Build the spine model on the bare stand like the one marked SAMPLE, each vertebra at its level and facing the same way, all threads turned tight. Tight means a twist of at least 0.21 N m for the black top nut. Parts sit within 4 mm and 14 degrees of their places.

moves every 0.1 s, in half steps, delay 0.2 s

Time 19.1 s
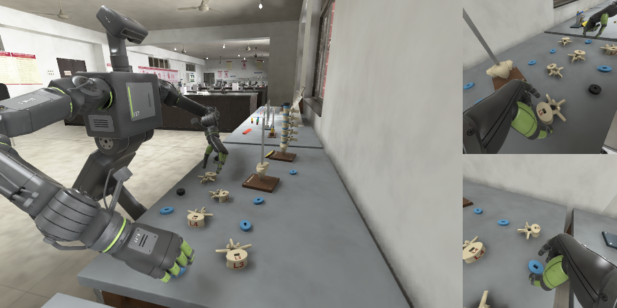C518 R470589345511588546597500477027t515517624i515576625m506544574r490541566l479539560e377522356 L480585465470590468426500567045t515495624i515412625m506456574r490460566l479461560e473546575

R498496502
hold
R498496504 L500498502
L500498504
R498496504 L500498504
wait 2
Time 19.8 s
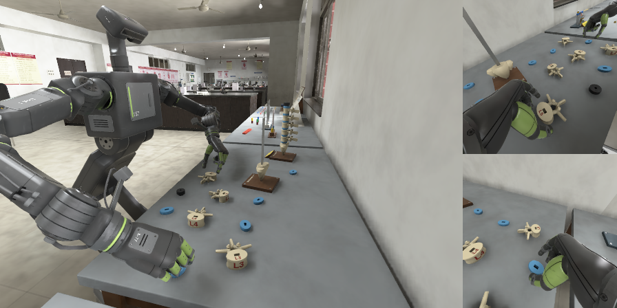C518 R470589345511588546597500477027t515517624i515576625m506544574r490541566l479539560e377522356 L480585465470590468426500567045t515495624i515412625m506456574r490460566l479461560e473546575

R500514502500496500500
R500528502500492498500
R500522502
R498506502
R498498502
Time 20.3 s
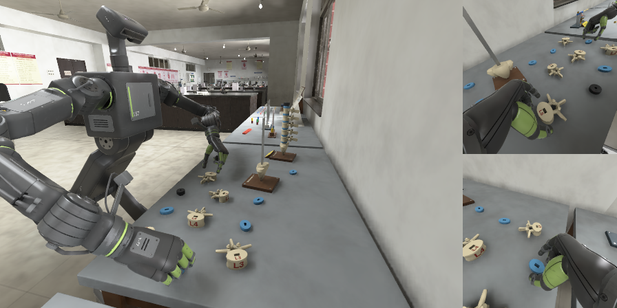C518 R470592345510588546598500480027t515517624i515576625m506544574r490541566l479539560e379524356 L480585465470590468426500567045t515495624i515412625m506456574r490460566l479461560e473546575

hold
hold
R498500502
R498504502
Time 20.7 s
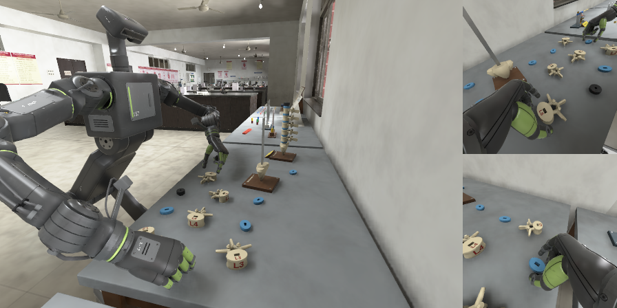C518 R470594345510588546598499480027t515517624i515576625m506544574r490541566l479539560e379525356 L480585465470590468426500567045t515495624i515412625m506456574r490460566l479461560e473546575

R500506502
R500506502
R498508502
R498496502
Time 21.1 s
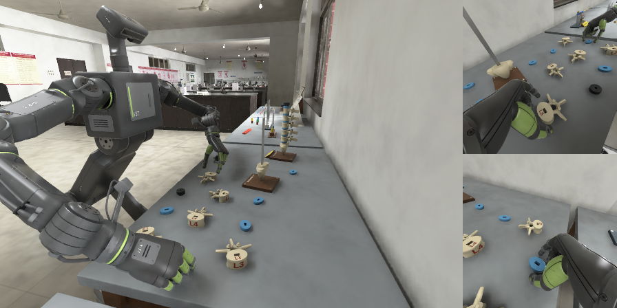C518 R470595345510588546598499480028t516517624i515576625m506544574r490541566l479539560e379525357 L480585465470590468426500567045t515495624i515412625m506456574r490460566l479461560e473546575

Rt498500500
hold
hold
hold
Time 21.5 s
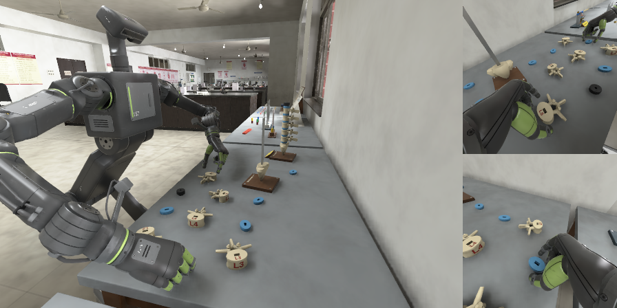C518 R470595345510588546598500480028t515517624i515576625m506544574r490541566l479539560e379525357 L480585465470590468426500567045t515495624i515412625m506456574r490460566l479461560e473546575

hold
Rt500505500i500496500
hold
Ri500496500
Rt500504500i500496500
Rt500504500i500496500
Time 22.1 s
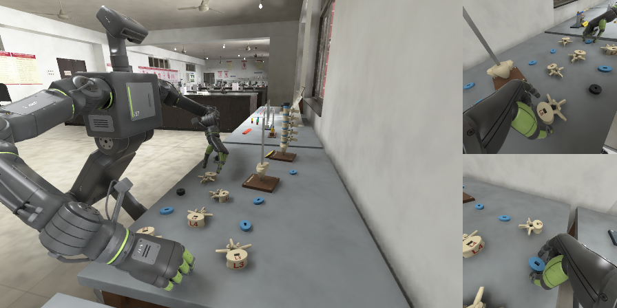C518 R470595345510588546598499480023t515521624i515573625m506544574r490541566l479539560e379525357 L480585465470590468426500567045t515495624i515412625m506456574r490460566l479461560e473546575

Ri500496500
Rt500504500i500496500
Rt500504500i500496500
R498498504t500502500i500498500
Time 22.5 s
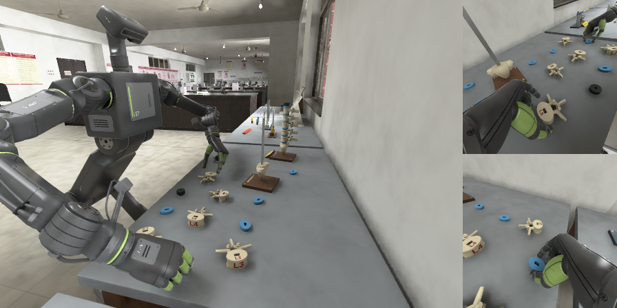C518 R470595345510588546598499480018t515524624i516570625m506544574r490541566l479539560e379525357 L480585465470590468426500567045t515495624i515412625m506456574r490460566l479461560e473546575

R498500504t500506499i500494499m500500498r500500498l500500499
Rt501510497i501490497m500500497r500500497l500500497
R500502502i501489497m500500497
Rt500512497i501488497m500500497r500500497l501500497
R500500502m500500497r500500497l501501497
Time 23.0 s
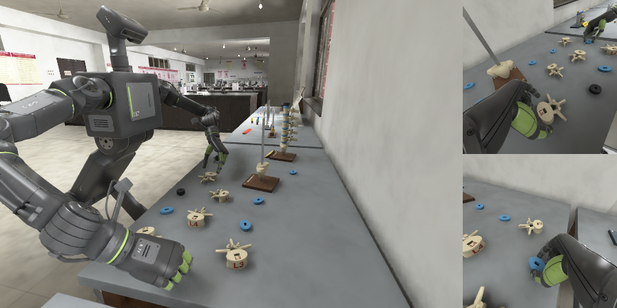C518 R470595345510588546598499480015t516526624i516568625m506544572r490541564l479539558e379525357 L480585465470590468426500567045t515495624i515412625m506456574r490460566l479461560e473546575

Rm500500497
Rm500500497r500500497l500500498
Rm500500497l500500498
Rm500500497r500501497l500500498
hold
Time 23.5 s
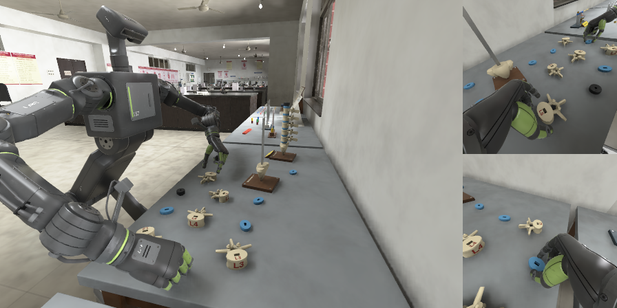C518 R470595345510588546598500480015t516525624i515567625m506544568r490540560l479540554e379526357 L480585465470590468426500567045t515495624i515412625m506456574r490460566l479461560e473546575

R498484502m500500497r500501498l500501498
R500460504
R508434517m500501498r499501498
R520418538
R537416563
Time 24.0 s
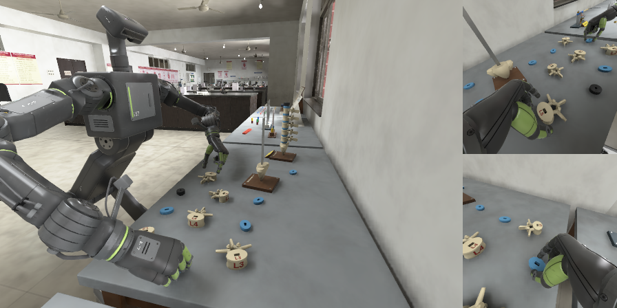C518 R470592345510588546598500480015t515526624i515567625m506544564r490541557l479541552e378524356 L481585465470590468426500567045t515495624i515412625m506456574r490460566l479461560e473546575

R548420582
R555426589
R558428593
R558428593
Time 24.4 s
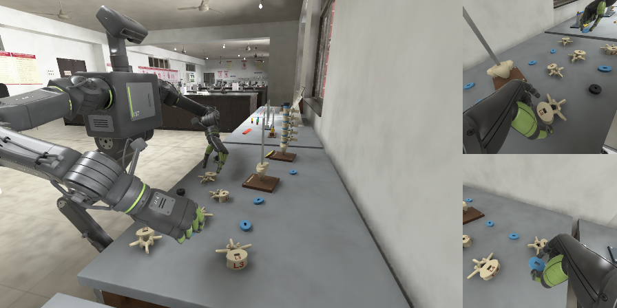C518 R478575357510588546598499480015t515526624i515567625m506545563r490542556l478541551e378519356 L480585465470590468426500567045t515495624i515412625m506456574r490460566l479461560e473546575

R556430593
R553430591500500502500e565502505
R555430591e573496509
R555428591
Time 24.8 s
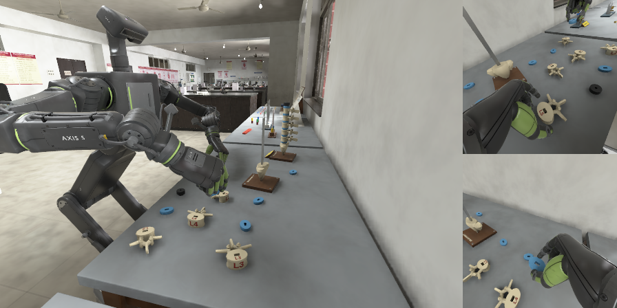C518 R491561375510588546598499480015t515526624i515567625m506545563r490542556l478541551e386520356 L480585465470590468426500567045t515495624i515412625m506456574r490460566l479461560e473546575

R554430593
R554430593
R555430591
R555428591
